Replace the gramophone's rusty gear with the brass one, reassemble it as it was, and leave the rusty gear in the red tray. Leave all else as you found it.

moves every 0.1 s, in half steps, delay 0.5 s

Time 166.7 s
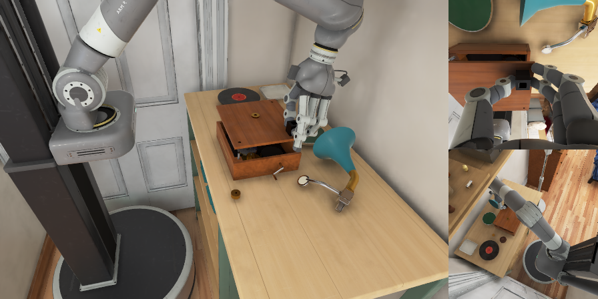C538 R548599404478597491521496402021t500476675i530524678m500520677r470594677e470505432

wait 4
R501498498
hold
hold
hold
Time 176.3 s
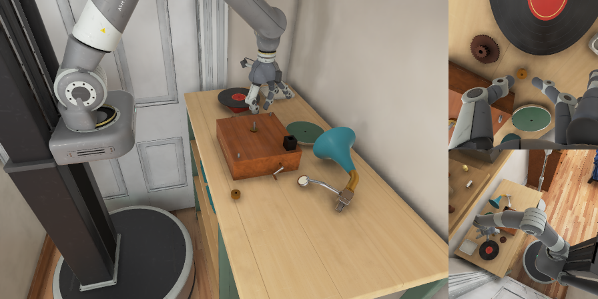C538 R536623470500600500572500569035t500470676i530624657m500528678r470624657e460498439

hold
R498520499
R496538498500498500500
R498538499
R500526500
hold
R499504502
hold
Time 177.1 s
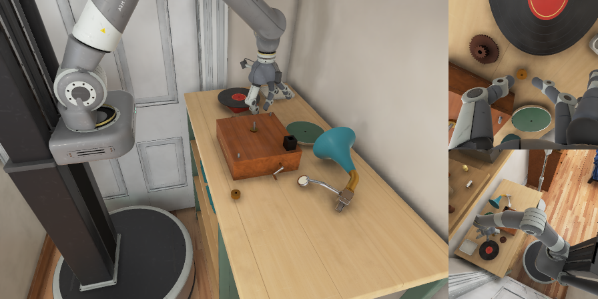C538 R535627470500600500572500569035t500470676i530624657m500528678r470624657e461499440

hold
Rt500504500m500496500
Rm500495500
Rt500504500
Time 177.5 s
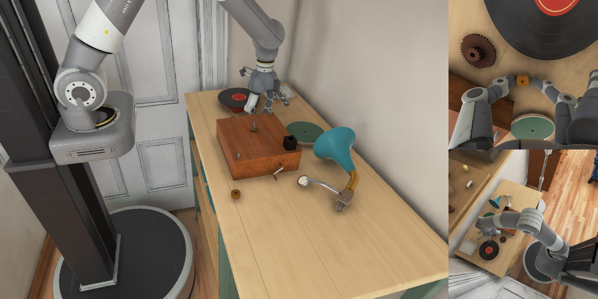C538 R535630470500600500572500570035t500470676i530624657m500528678r470624657e463500440

Rt500504500m500495500
Rt500504500m500495500
Rt500504500
Rt500501500m500499500
Rt500503499i500498502m500494498r500498502
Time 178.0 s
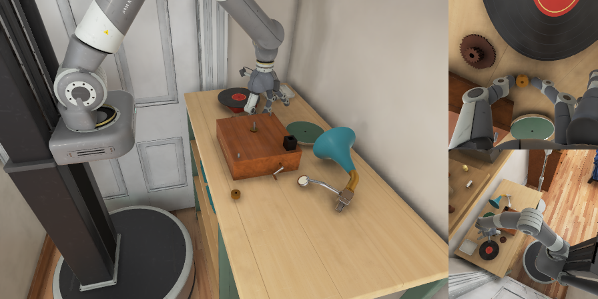C538 R535630470500600500572500570029t500473676i530624657m500525678r470624657e463500440

Rt500507497i500493506m500488495r500493506
Rt500509496m500485494
R501496498t500509497i500492506r500492506
R501478498t500509497i500492506m500486495r500492506
R499456497500498500500i500492506r500492506
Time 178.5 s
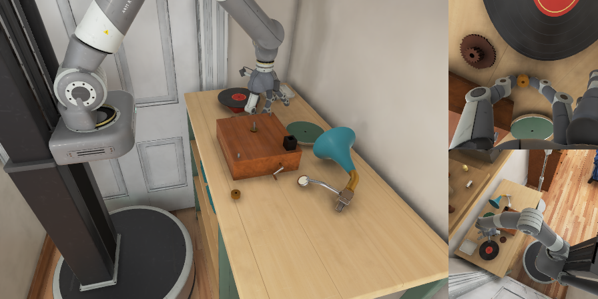C538 R535630470500600500572500570023t500475676i530624657m500522678r470624657e463500440

R501432487500482500500i500492505r500492505
R507420475500464500500i500492505r500492505
R510424463500450500500i500492505r500492505
R512436457500442500500i500492505r500492505
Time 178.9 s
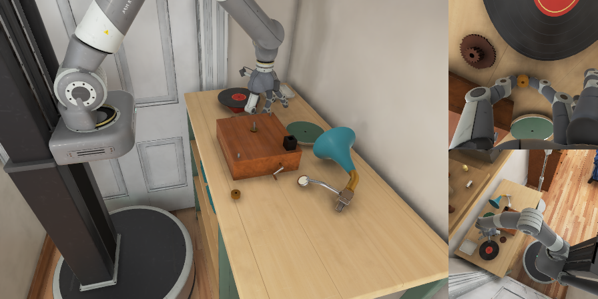C538 R535628470500600500572500570021t500476675i530616664m500520677r470615664e462500440

R512454457499438502500i500492505r500492505
R513470456499436502500
R513482456500438500500
R512484457500440500500
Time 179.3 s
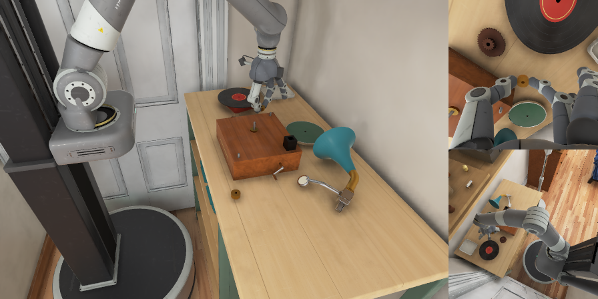C538 R536613465500600500553500585021t500476675i530606670m500520677r470606671e456494434

R510486463500446500500
R509488471500458500500
R503494484498478499500
R500498496
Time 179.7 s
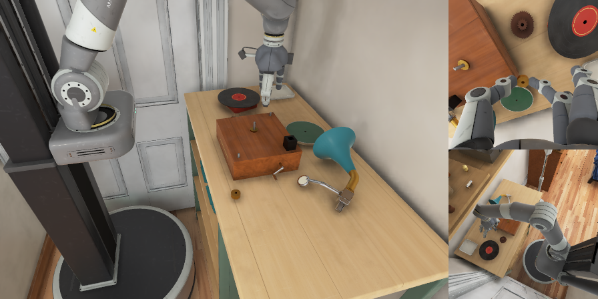C538 R539605455500600501507499600021t500476675i530599675m500520677r470599675e454493428

R500500500
R500500500499500502500
hold
R500500500
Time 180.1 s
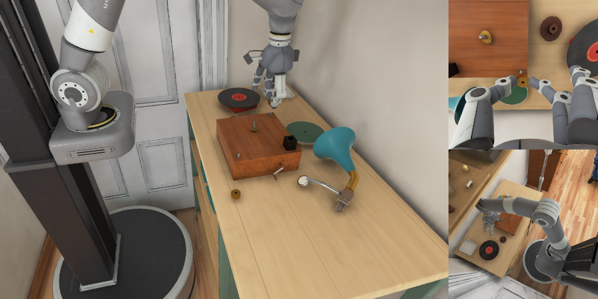C538 R541602449500600501476500597021t500476675i530598675m500520677r470598675e454492424

hold
hold
R500520500503500499500
R500538500504500500500e512508503
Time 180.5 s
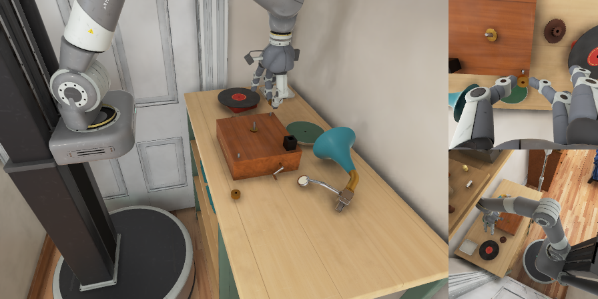C538 R541603449500600500476500597021t500476675i530598675m500520677r470598675e454493424

R500536500
R499524502
R500518500
R500516500
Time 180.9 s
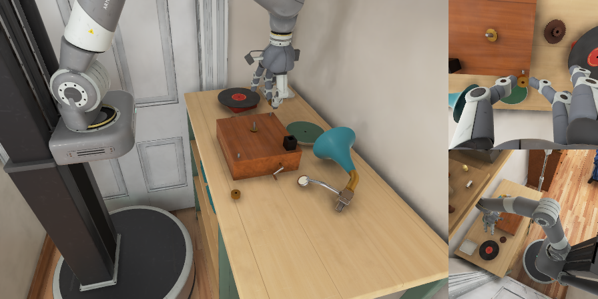C538 R540606449500600501476499597021t500476675i530598675m500520677r470598675e455493424

hold
R500502500
hold
hold
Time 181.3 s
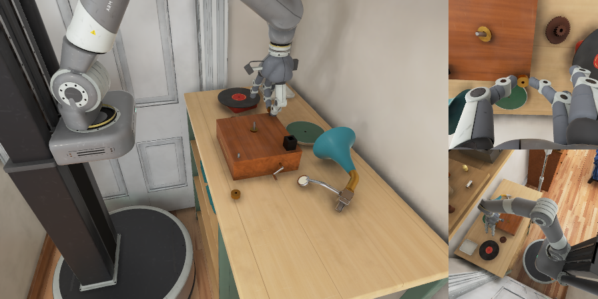C538 R541611449500600502476498597021t500476675i530598675m500520677r470598675e457494425

R500500500502522501500
R500500500502548501500
R502500501500574500500
R502500501500592500500
R500500500500600500500
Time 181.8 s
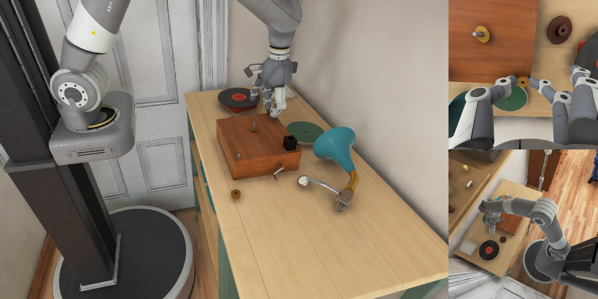C538 R541612449500600502476498597021t500476675i530598675m500520677r470598675e457495425

R500500500500602500500
R500500500502602501500
R500500500502600501500
R499500502500586500500
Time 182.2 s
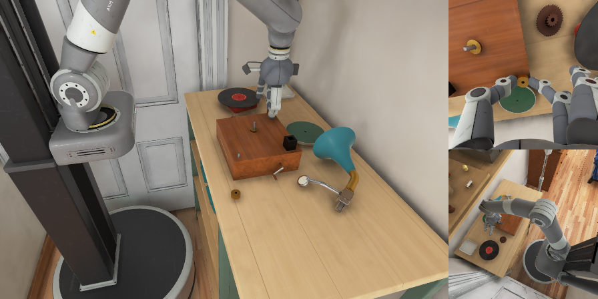C538 R541612449500600502528498596020t500476675i530598675m500520677r470598675e456494428

R499500502500566500500
R500500500500538500500
R500500500500514500500
hold
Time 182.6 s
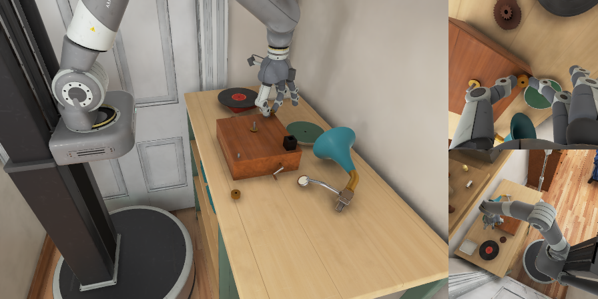C538 R541612448502600502587498549020t500476675i530598675m500520677r470598675e455494432

hold
R500500500500500500500t500506498m500491497
Rt500501500m500498500
Rt500499500m500501500
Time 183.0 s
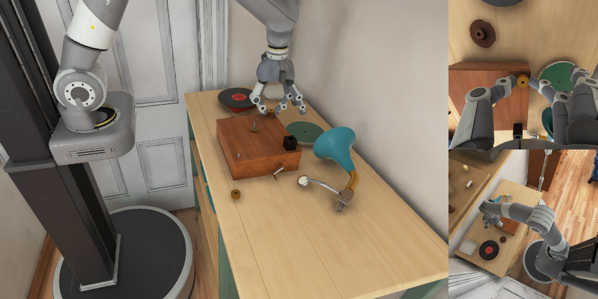C538 R541612448502600501598498518020t500476675i530598675m500520677r470598675e454494434

Rt500497500m500502500
Rt500496500m500503500
Rm500503500
Ri500503498m500504500r500503498
R500500500i500514491r500514491
Rt500499500i500516490m500503500r500520487
Ri500516489r500519487
Ri500514490r500514490
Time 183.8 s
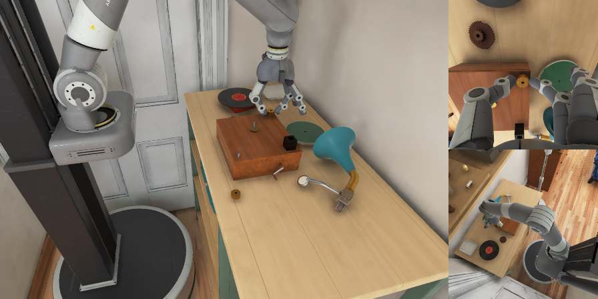C538 R541612449502600501598498518028t500472675i530598675m500524678r470598675e454494434

Rt500499500i500511491r500508493
R508500497r500505496
R530498483i500504497r500502498
R540498479r500504496
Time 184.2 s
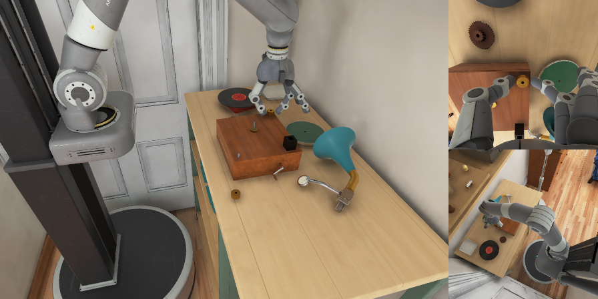C538 R541612449502600501598498518033t500471676i530614665m500527678r470617663e454494434

R519498502t500502500i500501499r500503497
R495498531t500506499r500503497
R495498550t500508499r500504496
R494500548t500510498
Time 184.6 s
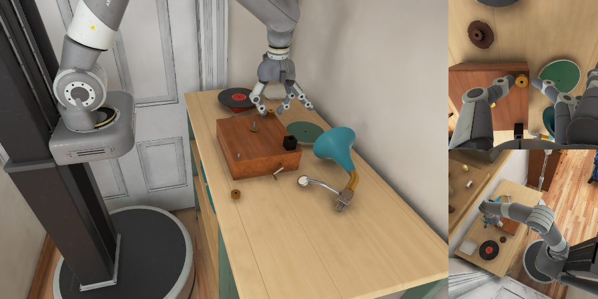C538 R544612446502600501598498517037t500466676i530624657m500527678r470622659e456495434

R458500516t500512498
R428500485t500510498
R457498470t500502500
R502500466t500498500
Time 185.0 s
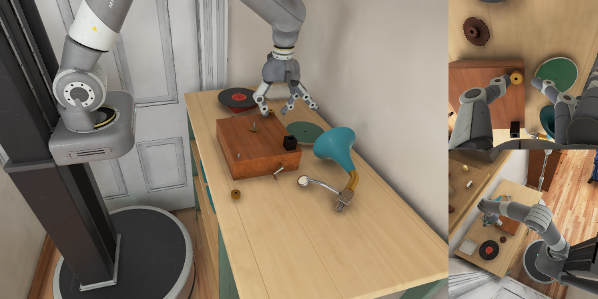C538 R544611450502600501598498518041t500463677i530624657m500527678r470622660e457496435

R508504453m500491498
R507502455t500497500m500489498
R545498483m500486497
R573498513m500487497
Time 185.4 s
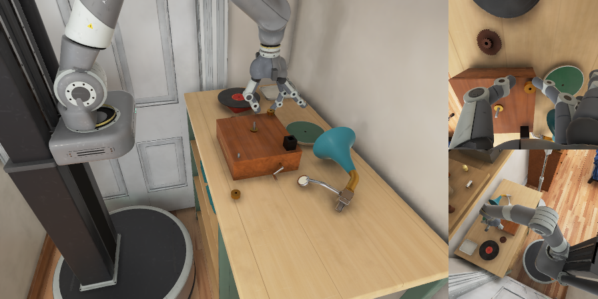C538 R535611450503600501598497518038t500474675i530624657m500536679r470622659e450491434

R542502528m500497499
R499500537m500502501
R494498552m500504501
R495502550t500507499
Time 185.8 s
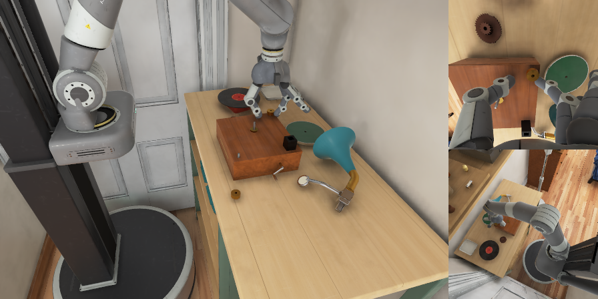C538 R540611444503600501598497518034t500471676i530624657m500528678r470622660e454493432

R457502518t500510499
R427500483t500509499
R457496470t500503500
R502500466t500499500
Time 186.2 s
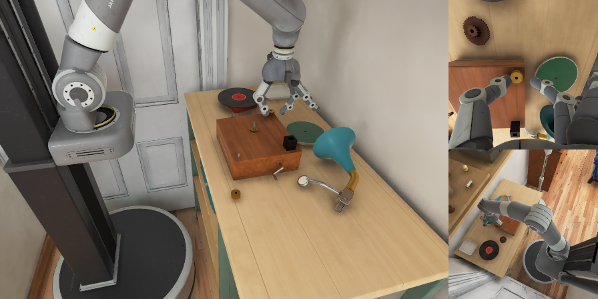C538 R544611452502600501598498518039t500463677i530624657m500526678r470622660e457496435

R508504453m500492499
R507502455m500490498
R544500480m500486498
R574500511m500487497
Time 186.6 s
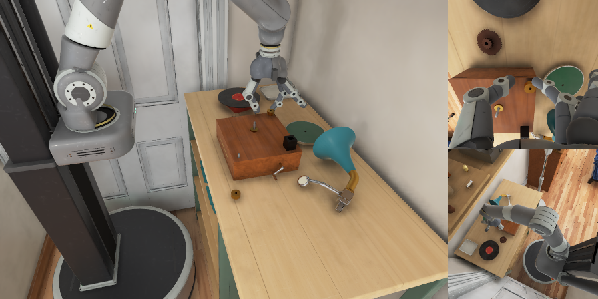C538 R535611451503600501598497518039t500472676i530624657m500534679r470622660e450491434

R542502528m500497499
R497498536m500502500
R493498554t500505499m500504501
R494500552t500507499
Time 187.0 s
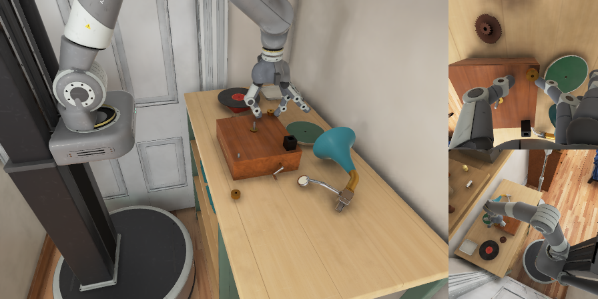C538 R540611444503600501598497518034t500471676i530624657m500528678r470622660e454493432

R456502520t500510498
R427500483t500509498
R457496468t500503499
R500500465t500499500
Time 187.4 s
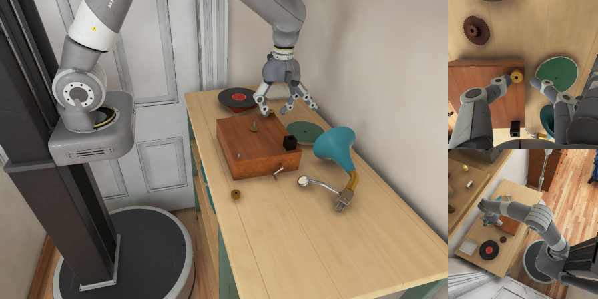C538 R544611450502600501598498518039t500463677i530624657m500526677r470622660e457496435

R508504453m500493498
R507502455m500490498
R547498479m500486497
R574500511m500487497
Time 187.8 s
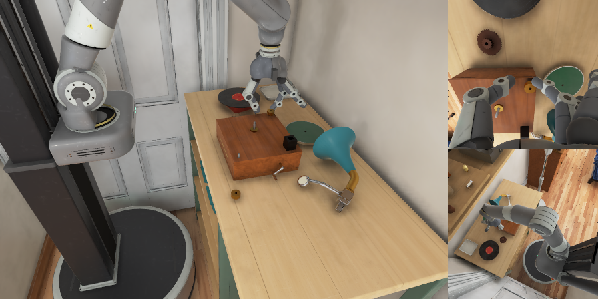C538 R535611451503600501598497518038t500473675i530624657m500534680r470622660e450491434

R542502530m500497499
R496500538m500502501
R493498554
R495500550t500507499m500503501
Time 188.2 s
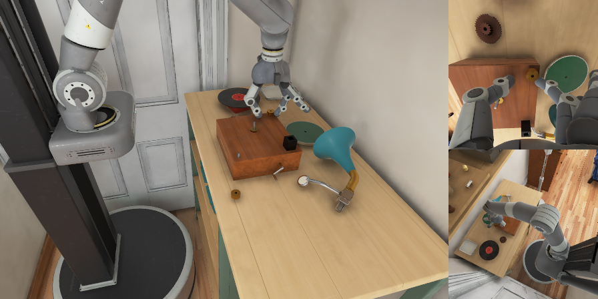C538 R543611444502600501598497518032t500471675i530624657m500526677r470622660e454493432

R457502518t500510498
R427500483t500509498
R457496468t500503500
R500500465t500499500
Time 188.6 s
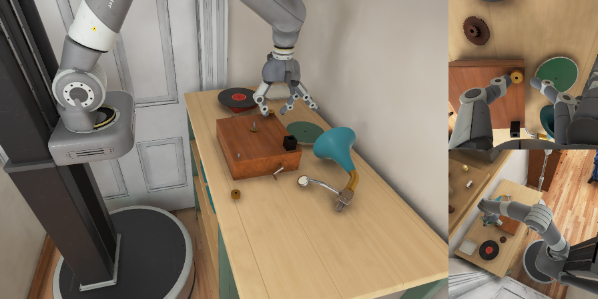C538 R544611450502600501598498518039t500463677i530624657m500526678r470622660e457496435

R507504455t500498501m500492499
R507502455m500490498
R547498479m500486497
R574500511t500499500m500487497e555534520
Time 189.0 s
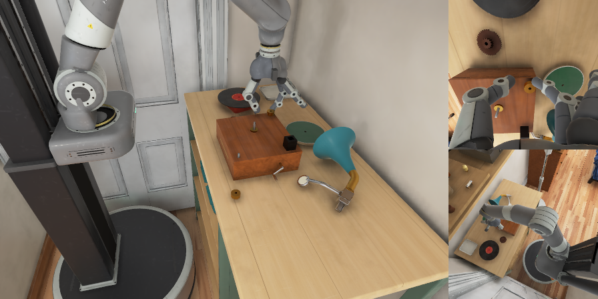C538 R535611450503600501598497519039t500473675i530624657m500535679r470622660e450491434

R542502530m500497499
R496500538m500502501
R493498554t500505499
R494500552t500507499m500503501
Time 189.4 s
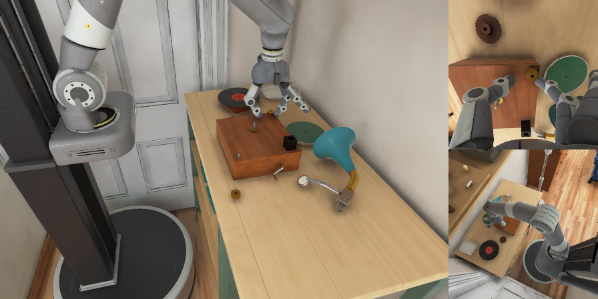C538 R540611444503600501598497518034t500471676i530624657m500528678r470622660e454493432

R456500520t500510498
R427500483t500509498
R457498468t500502500
R502500466t500499500
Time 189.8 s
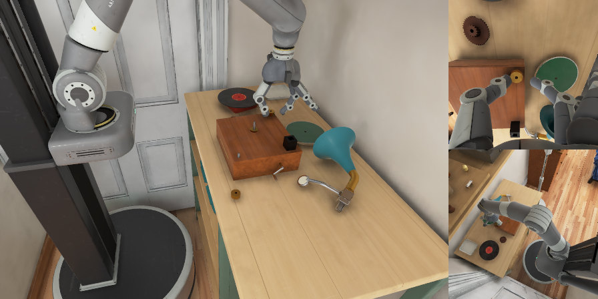C538 R544611450502600501598498518040t500463677i530624657m500526678r470622660e457496436

R508504453m500493498
R506502452m500491498
R545500478m500487497
R574500511m500487497
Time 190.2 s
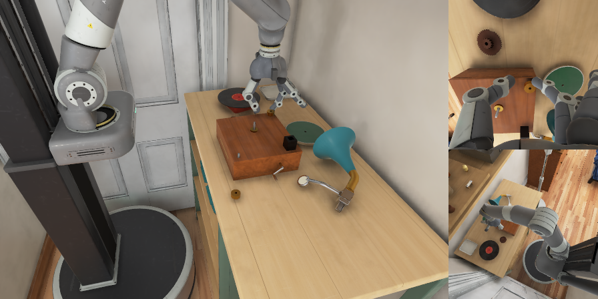C538 R535611451503600501598497518039t500472675i530624657m500534680r470622660e450492435

R542502530m500497499
R497498536m500502501
R493498554t500505499
R494500552t500507499
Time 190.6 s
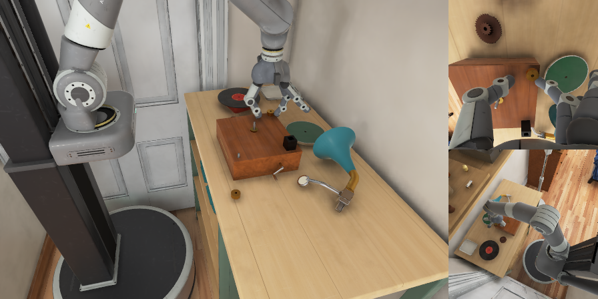C538 R543611444502600501598497517033t500470676i530624657m500527678r470622660e453493433

R456502520t500510498
R427500483t500509499
R457496468t500502500
R502500466
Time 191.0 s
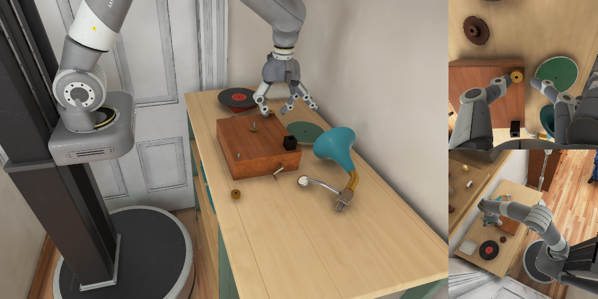C538 R544611452502600501598498518040t500463677i530624657m500527678r470622660e457496436

R507504455t500498500m500492498
R500502456m500490497
R516502494m500486497
R534504531t500499500m500485496
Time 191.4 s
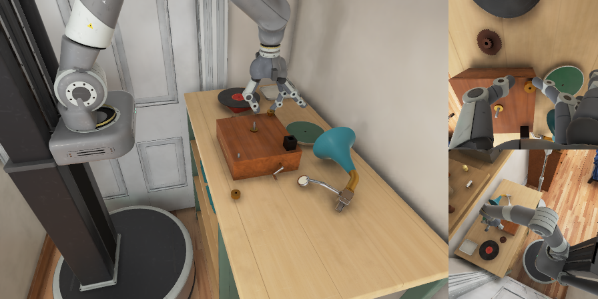C538 R535611451503600502598497518039t500472676i530624657m500535680r470622660e450492435

R526504529m500489497
R507500508500500500500m500497499
Rm500503501
Rm500505502
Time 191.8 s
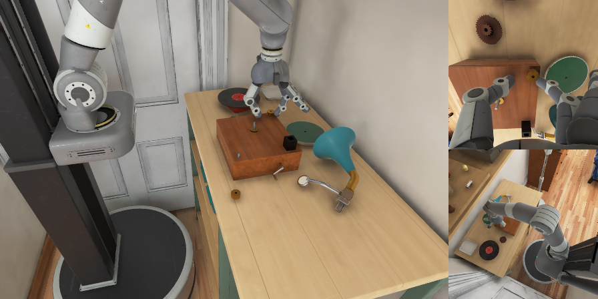C538 R538612445503600501598497518038t500471676i530624657m500532679r470622660e452492433

hold
hold
R500472500t500499500m500502500
R499448497500502500500m500502500
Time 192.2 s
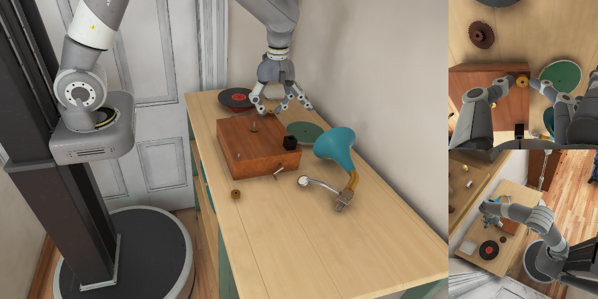C538 R541612448502600501598498517029t500470676i530624657m500523676r470622660e454494435

R494450484500506500500
R487468466500512500500
R477486439499522502500
R465494416499532502500
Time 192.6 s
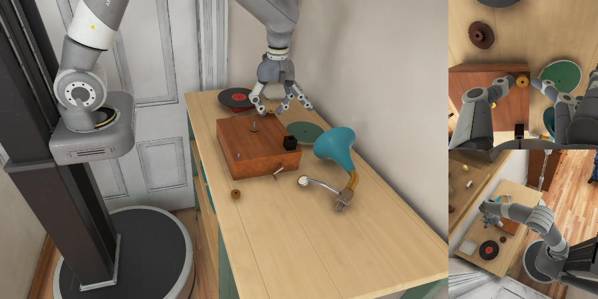C538 R541608449502600501598498517034t500470676i530624657m500527678r470622660e453493434

R460500403502536501500
R458500398502538501500
R458500398499538502500
R457500400499538502500
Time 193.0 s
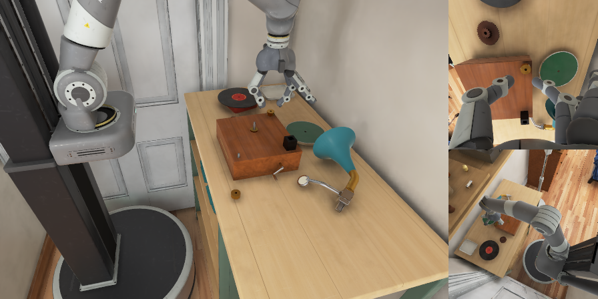C538 R537602439502600501600498504036t500469676i530624657m500528678r470622660e448490431

R457502400499538502500
R458504398499538502500
R460512399499538502500
R461522401499538502500
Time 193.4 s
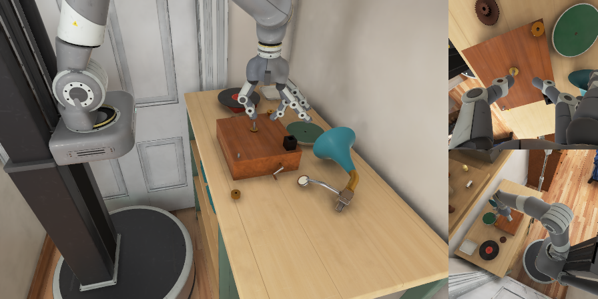C538 R529602419502600501598498479036t500469676i530624657m500528678r470622660e440486425

R463528407499536502500
R463536416499532502500
R473550438499524502500
R482562457499516502500
